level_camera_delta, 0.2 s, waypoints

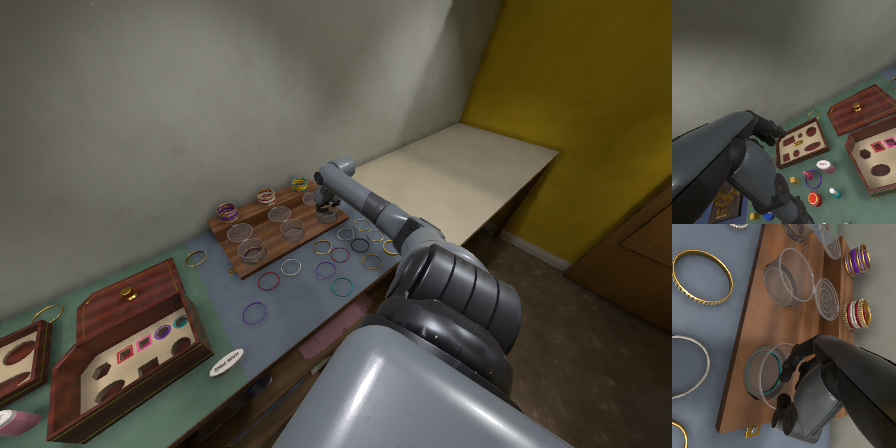R -21 576 714, 29 87 41, -94 33 -3, 5, tips 17 31 108, 25 61 109, 6 43 75, -13 40 67. L -554 247 -18, 0 100 0, 81 0 -59, 96, tips 17 13 122, 29 -106 123, 6 -107 125, -18 -107 121. Base. Head -54 43. Camera 630, 0 68 73, 100 0 0

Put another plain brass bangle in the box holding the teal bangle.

R501491500500500500501t500500500i500500500m500500500r500500499 L500500500 B500500500
